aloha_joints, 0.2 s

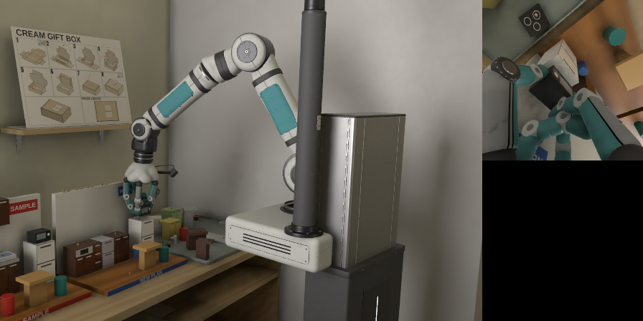R joints -21 22 107 -1 45 -77, 559 186 160, 9 2 -100, -15 99 1, 33, tips 0 -43 145, -14 4 121, 8 13 149, -8 13 149, 20 7 92. Torso joints 636. Base. Camera -687 1110 534, 66 -74 -14, -74 -67 3
[-0.361, 0.385, 1.867, -0.015, 0.793, -1.351, 0.21, 0.000, -0.043, 0.145, -0.014, 0.004, 0.121, 0.008, 0.013, 0.149, -0.008, 0.013, 0.149, 0.020, 0.007, 0.092, 0.636, 0.000, 0.000, 0.000]

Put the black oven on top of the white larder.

[-0.354, 0.386, 1.880, -0.005, 0.770, -1.361, 0.11, 0.000, -0.027, 0.140, -0.016, 0.005, 0.118, 0.002, 0.002, 0.143, -0.003, 0.002, 0.144, 0.020, 0.007, 0.094, 0.636, 0.000, 0.000, 0.000]
